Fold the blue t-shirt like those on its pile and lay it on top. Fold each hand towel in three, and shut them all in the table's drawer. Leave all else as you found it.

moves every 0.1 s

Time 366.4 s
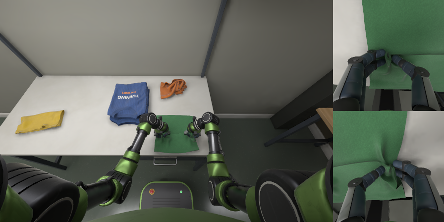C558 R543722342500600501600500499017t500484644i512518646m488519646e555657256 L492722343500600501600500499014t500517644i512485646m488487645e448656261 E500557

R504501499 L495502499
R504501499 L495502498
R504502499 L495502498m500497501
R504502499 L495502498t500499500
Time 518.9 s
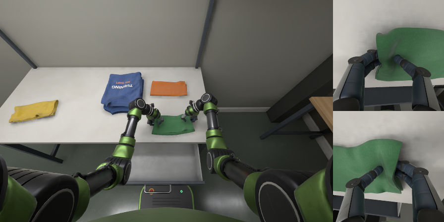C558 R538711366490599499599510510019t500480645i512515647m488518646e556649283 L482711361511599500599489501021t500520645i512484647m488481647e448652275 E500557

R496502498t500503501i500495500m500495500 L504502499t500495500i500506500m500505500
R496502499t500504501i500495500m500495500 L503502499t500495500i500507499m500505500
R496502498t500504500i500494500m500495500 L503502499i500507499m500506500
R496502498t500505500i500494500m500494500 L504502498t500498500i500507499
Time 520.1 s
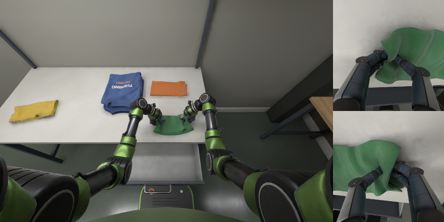C558 R535711366490599499599510510007t500484645i512508646m488508647e556650282 L484711361510599501599490501008t500518645i512496646m488491647e448652275 E500557

R499502499i500476488 Lt500469484i500524487m500525486
Lt500472486i500522488
Lm500522488
hold
R500498499 L500499498
R500493498 L500493498
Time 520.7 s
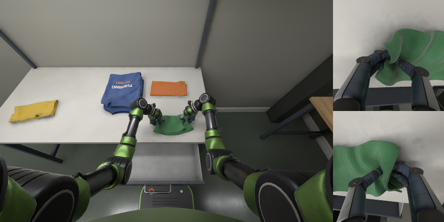C558 R535711366490599499599510510005t500485644i512508646m488507646e555650282 L484711361510599501599490501003t500515643i512497646m488493646e448652275 E500557

R500485498500501500500 L499484498499498500500
R500475497 L499475498
R499468497500502500500 L498468499500497500500
R499465496500502500500 L497465499500497500500
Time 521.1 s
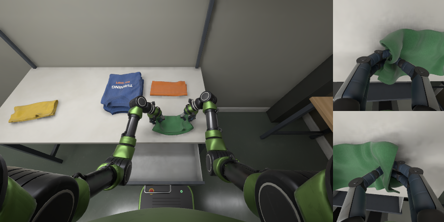C558 R535704365490599499599510509005t500485644i512507646m488507646e555650280 L484704360510599500599490503002t500515643i512497646m488493646e448653274 E500557

R497466493500503500500 L495466497
R495468488500503500500 L493468493
R492472482500503500500 L491472487500500500500
R491476476 L489476481500501500500
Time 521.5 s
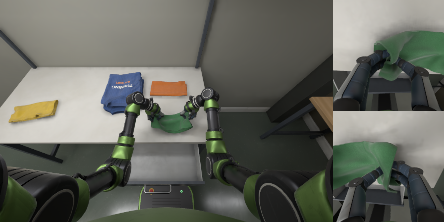C558 R534694362490599500599510506005t500485644i512507646m488507646e555651277 L482694359510599500599490505002t500515643i512497646m488493646e447653273 E500557

R490481472499502500500 L488481476500502500500
R489484470499502500500 L488484473500502500500
R488487469499502501500 L488487472500502500500
R488488469500502501500 L487488472500502500500
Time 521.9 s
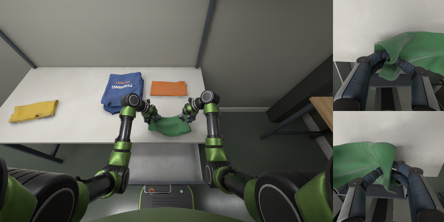C558 R530688353490599500599510504005t500485644i512507646m488507646e554654269 L478688351510599501599490503002t500515643i512497646m488494646e446655266 E500557

R489490471500502500500 L488490474
R491492475 L490492479
R493494482 L494495485499501500500
L496497491
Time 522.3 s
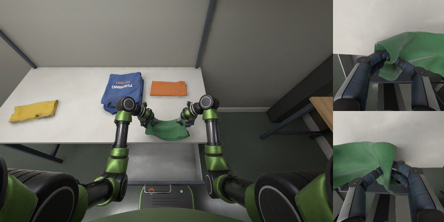C558 R527685345490599500599510502005t500485644i512507646m488507646e554656262 L475685344510599501599490502002t500515643i512497646m488494646e445656260 E500557

hold
L500499499
hold
hold
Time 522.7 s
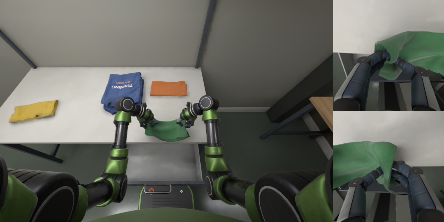C558 R526685343490599500599510502005t500485644i512507646m488507646e553656261 L474685343510599500599490501002t500515643i512497646m488494646e445656260 E500557

R500499499500501501500
R500500498
R499500495 L498500495
R497500491 L497500491
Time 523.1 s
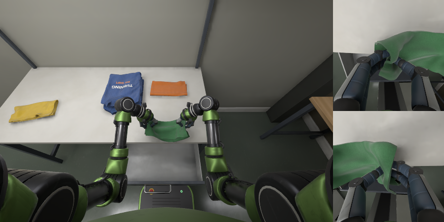C558 R526685343489599500599511501005t500485644i512507646m488507646e553656261 L474685342510599500599490501002t500515643i512497646m488494646e445656260 E500557

R495500485 L494500485
R493500478 L493500480
R491500472 L491500473500501500500
R489501467500501500500 L489501468
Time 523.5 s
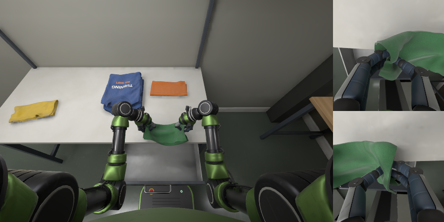C558 R524685336489599500599511501005t500485644i512507646m488507646e554657255 L471685335510599500599490501002t500515643i512497646m488494646e444657254 E500557

R488502465 L488502465
R488503463 L488504465
R489504463500501500500 L489504465500501500500
R489505463 L489505465
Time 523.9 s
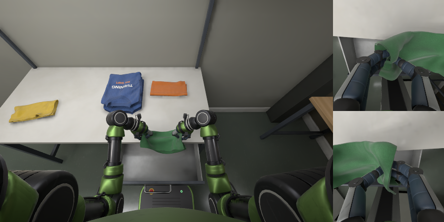C558 R520686324490599500599510500005t500485644i512507646m488507646e555657244 L467686324511599500599489500002t500515643i512497646m488494646e444657243 E500557

R490507464 L489507464
R490510464 L490510464
R491514465 L491513465
R491517467 L491517467
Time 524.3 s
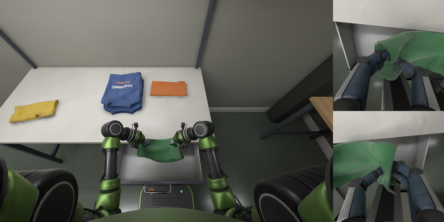C558 R517689314490599500599510500005t500485644i512507646m488507646e557656232 L464689314511599500599489500002t500515643i512497646m488494646e445656230 E500557

R492520469 L492520469
R493523471 L492523471
R494526474 L494526474
R495529477 L494529477
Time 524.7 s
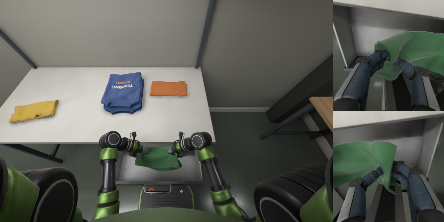C558 R514698303490599500599510500005t500485644i512507646m488507646e561654222 L461698303511599500599489500002t500515643i512497646m488494646e447653219 E500557

R496532482 L496533482
R497535487 L497535487
R498536492 L498537491
R499537494 L498537494
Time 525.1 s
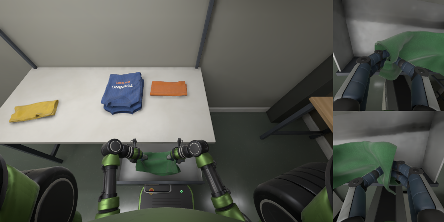C558 R513710299490599500599510500005t500485644i512507646m488507646e564653218 L460710299511599500599489500002t500515643i512497646m488494646e448652214 E500557

R499537495 L499537495
R499538495 L499537496
R499538496 L499537496
R499537497 L499537497
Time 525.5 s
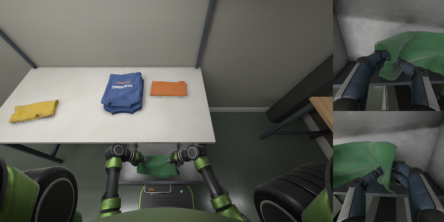C558 R512723298490599500599510500005t500485644i512507646m488507646e564653218 L460723298511599500599489500002t500515643i512497646m488494646e448652214 E500557

R499537498 L499537498
R500537500 L500537499
R500537502 L500537502
R500536505 L500536504
